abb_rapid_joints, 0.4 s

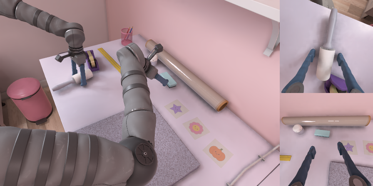R joints 52 46 -57 98 55 -84 81, 693 -310 139, 66 -12 -74, -17 -98 0, 82. L joints 82 17 -109 75 -111 87 -161, 543 78 22, -13 3 -99, 23 97 0, 82. Camera 152 -559 652, 58 36 -73, 57 -82 5
T_ROB_R: MoveAbsJ [51.8,46.0,-57.4,97.8,54.6,-84.4,81.4], vmax, fine, tool0;
T_ROB_R: g_MoveTo 82.0;
T_ROB_L: MoveAbsJ [82.2,17.0,-109.0,74.9,-111.3,86.8,-161.1], vmax, fine, tool0;
T_ROB_L: g_MoveTo 82.0;

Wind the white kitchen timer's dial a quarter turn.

T_ROB_L: MoveAbsJ [82.2,16.9,-109.0,74.9,-111.3,86.8,-161.2], vmax, fine, tool0;
T_ROB_L: g_MoveTo 43.1;
